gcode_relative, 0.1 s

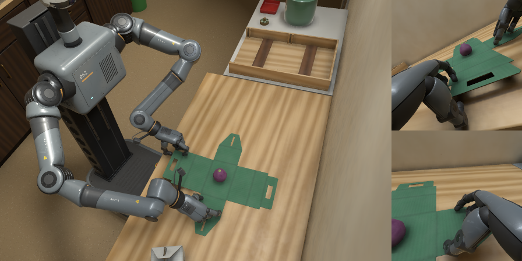R 691 -165 773, 11 56 -82, 96 -29 -7, 46, tips 17 4 121, 27 89 122, 6 44 75, -13 40 67. L 464 -25 771, 30 -8 -95, -89 -37 -25, 29, tips 17 -15 108, 27 -77 109, 6 -44 74, -13 -40 66. Base. Camera 1004 -581 1859, -39 50 -78, 85 52 -9

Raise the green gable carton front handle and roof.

T1 G91 G1 X0.0 Y0.0 Z0.0 A0.0 B0.0 C0.0 S44.6
T2 G91 G1 X0.0 Y0.0 Z0.0 A0.0 B0.0 C0.0 S29.2
